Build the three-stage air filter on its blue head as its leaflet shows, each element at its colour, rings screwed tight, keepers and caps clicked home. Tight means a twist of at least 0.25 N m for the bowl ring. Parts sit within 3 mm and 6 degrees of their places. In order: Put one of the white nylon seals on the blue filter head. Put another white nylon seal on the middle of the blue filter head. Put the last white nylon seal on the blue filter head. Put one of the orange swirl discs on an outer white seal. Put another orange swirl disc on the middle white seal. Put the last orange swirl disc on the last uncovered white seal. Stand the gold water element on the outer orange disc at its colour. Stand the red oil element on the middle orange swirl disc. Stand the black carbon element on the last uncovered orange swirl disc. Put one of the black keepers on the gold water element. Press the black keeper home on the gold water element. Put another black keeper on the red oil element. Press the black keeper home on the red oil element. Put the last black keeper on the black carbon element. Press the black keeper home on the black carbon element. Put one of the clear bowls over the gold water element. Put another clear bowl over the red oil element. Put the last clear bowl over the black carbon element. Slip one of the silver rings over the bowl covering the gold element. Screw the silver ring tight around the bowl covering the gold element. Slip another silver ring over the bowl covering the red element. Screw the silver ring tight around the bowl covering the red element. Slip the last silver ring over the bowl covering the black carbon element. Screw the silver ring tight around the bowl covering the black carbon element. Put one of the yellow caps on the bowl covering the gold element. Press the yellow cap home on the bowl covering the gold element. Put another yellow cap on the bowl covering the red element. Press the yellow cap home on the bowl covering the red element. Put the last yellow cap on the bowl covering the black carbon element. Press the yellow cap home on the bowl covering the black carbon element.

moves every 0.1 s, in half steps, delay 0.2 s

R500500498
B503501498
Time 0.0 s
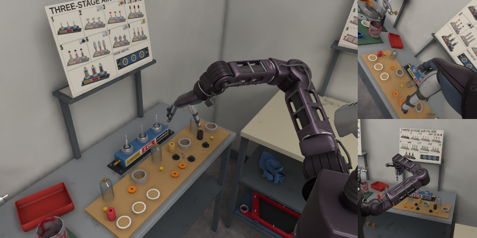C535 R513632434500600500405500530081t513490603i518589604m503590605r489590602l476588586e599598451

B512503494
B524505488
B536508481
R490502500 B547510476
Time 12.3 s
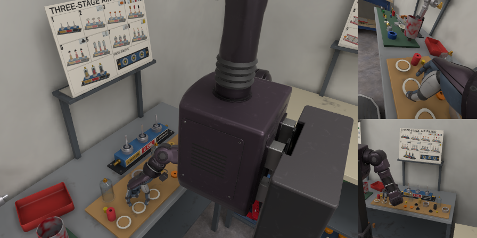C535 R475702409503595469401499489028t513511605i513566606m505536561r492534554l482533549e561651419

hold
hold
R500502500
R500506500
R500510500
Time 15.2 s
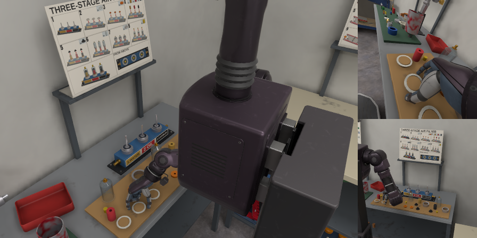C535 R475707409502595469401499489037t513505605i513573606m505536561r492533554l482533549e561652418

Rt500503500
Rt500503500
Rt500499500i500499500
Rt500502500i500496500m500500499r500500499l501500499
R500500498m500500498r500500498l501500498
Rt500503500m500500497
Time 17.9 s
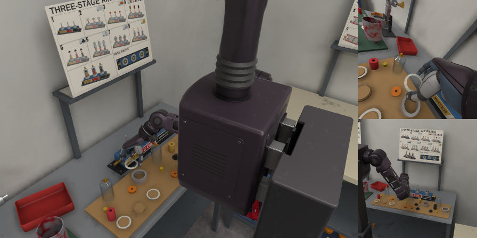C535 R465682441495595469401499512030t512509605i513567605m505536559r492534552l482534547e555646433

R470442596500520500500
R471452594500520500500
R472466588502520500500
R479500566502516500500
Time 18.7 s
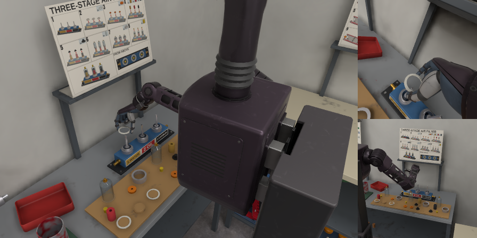C535 R455671474488595471406499535030t512509605i513567605m505536559r492534552l482534547e540636446

R500566498
R499558496
R499548496
R502526498
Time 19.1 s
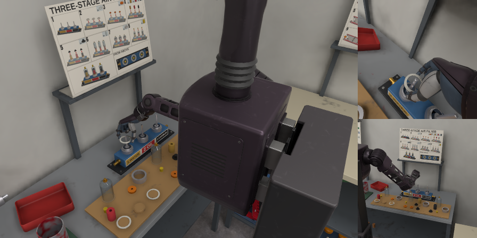C535 R455685475488595471407499536030t512509605i513567605m505536559r492534552l482534547e537638444

R502508498
hold
hold
hold
hold
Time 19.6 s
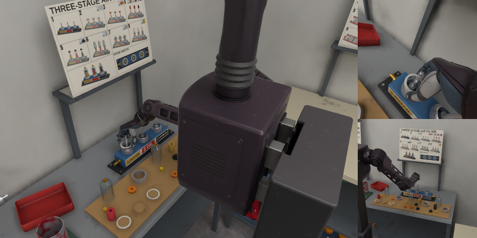C535 R455690475488595471407499536030t512509605i513567605m505536559r492534552l482534547e535639442

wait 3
R501502496
R503506495
R503508495
R502508498
R500508498
R500508498
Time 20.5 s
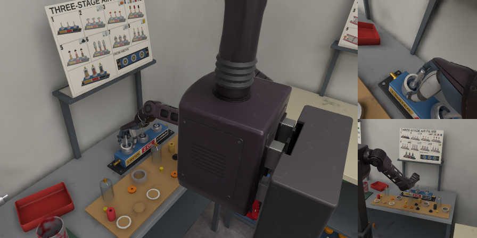C535 R456692475488595472407499536030t512509605i513567605m505536559r492534552l482534547e536639442

R500508498
hold
R500502498
hold
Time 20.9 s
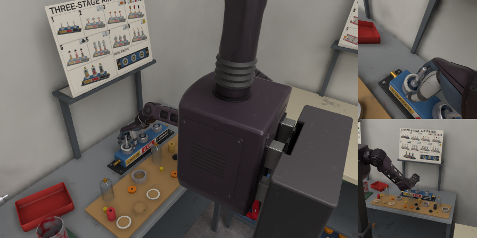C535 R456694475488595471407499536030t512509605i513567605m505536559r492534552l482534547e535639441

hold
hold
R500500498
R500502498
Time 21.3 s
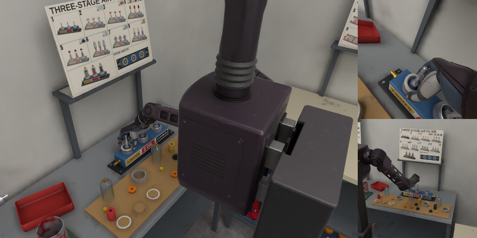C535 R455694475488595471407499536030t512509605i513567605m505536559r492534552l482534547e535639441

R500502498
R500502498t499503500i500497500
Rt500501500i500499500
Rt500499500i500501500
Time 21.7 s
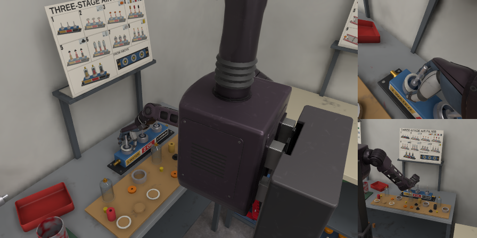C535 R455694475488595471407499536030t512509605i513567605m505536559r492534552l482534547e534639441

Rt500497500i500503500
Rt500495500i500505500
Rt500493500i500508500m500500502r500500502l500500501
R501500496t500496500m500500503
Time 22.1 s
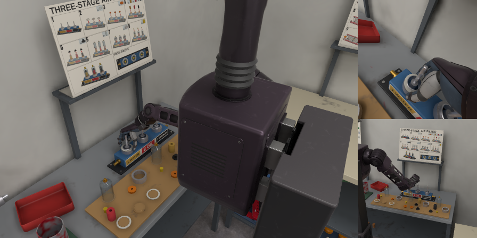C535 R455695475488595471407499536033t512507605i513568605m505536559r492534552l482534547e534639441

Rt500499500r500499502
Rm500500502r500500502l500500501
Rl500500501
Rr500500501
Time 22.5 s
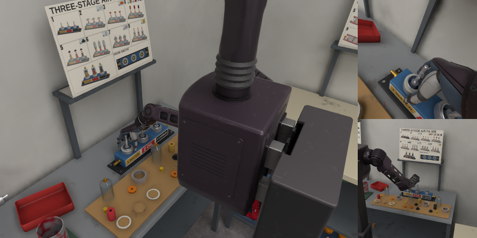C535 R456695475488595472407499536041t512502605i513576605m505536562r492534554l482534548e534640441

Rl500500501
hold
Rl501499501
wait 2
R500478498
R500454498
R500432498
R502420498
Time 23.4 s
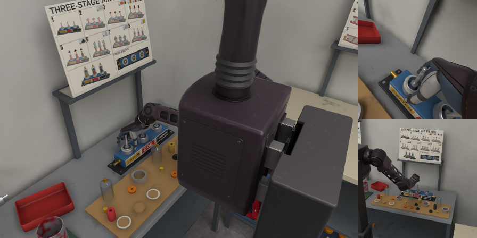C535 R455694475488595471407499536041t512503605i513576605m505536562r492534555l482533550e535640441

R503422495
R504434489e515496508
R517460471
R530486448
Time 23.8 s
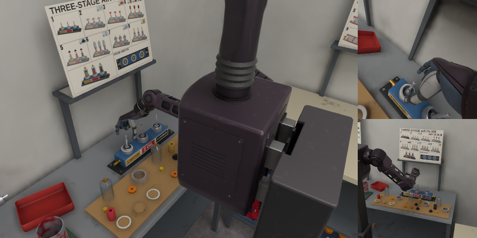C535 R456677475488595472407499536041t512503605i513576605m505536562r492534555l482533550e539638444

R543512430500502500500
R551530416
R554542412
R550546412498500500500
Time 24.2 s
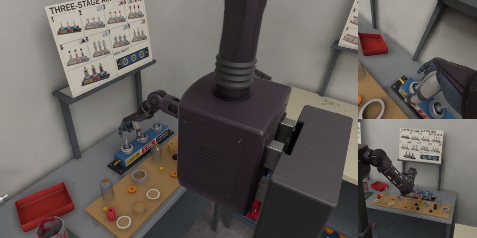C535 R462676464488595472407499537041t512503605i513576605m505536562r492534555l482533550e548641441

R550548414498502500500
R550550414
R551552416e557516430
R550554414
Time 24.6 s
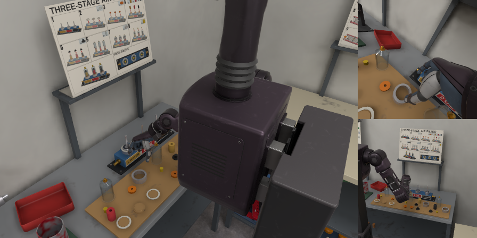C535 R473685446487595472408499538041t512503605i513576605m505536562r492534555l482533550e562647430

R548554421
R541552430500502500500
R530546448
R519536466
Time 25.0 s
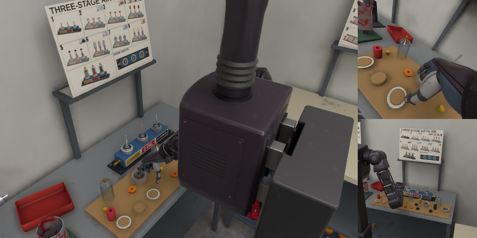C535 R483696430487595472408499538041t512503605i513576605m505536562r492534555l482533550e573649415

R508522485
hold
hold
hold
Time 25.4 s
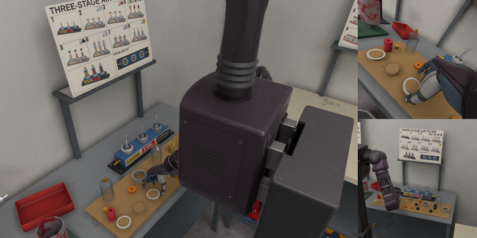C535 R487702424486595472408498539041t512503605i513576605m505536562r492534555l482533550e577649409

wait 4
R498500500
hold
hold
hold
R498512498
R500520498t500504499i500494500
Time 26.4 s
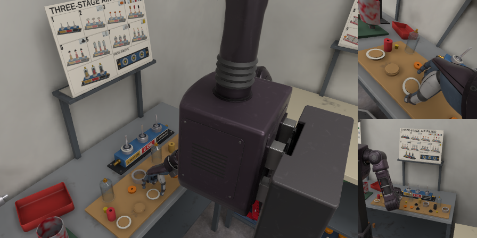C535 R487702424487595472408499539041t512503605i513576605m505536562r492534555l482533550e577649409

R500524498t500509499
R498520498t500504500i500494500
R498514500t500504500i500495500
hold
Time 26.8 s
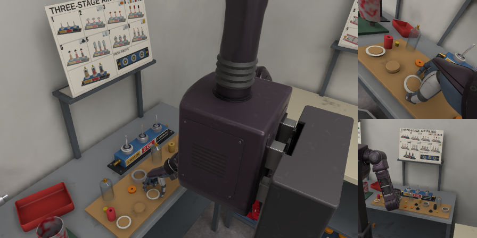C535 R487706424487595472408499539033t512508604i513571605m505536562r492534555l482533550e576650409

Rt500503500i500496500m500500498r500500498l500500499
Rt500504500i500496500l500500498
Rm500500498r500500498
Rm500500498r500501498
Rt501504500l500501499
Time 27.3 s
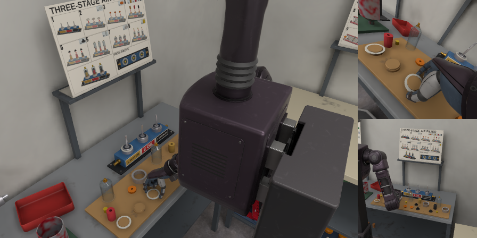C535 R487707424487595472408499539030t512509604i512568605m505536560r492534554l482533549e576650409

Ri501496500
hold
R498498498
R498496498
R498492498
R500490498
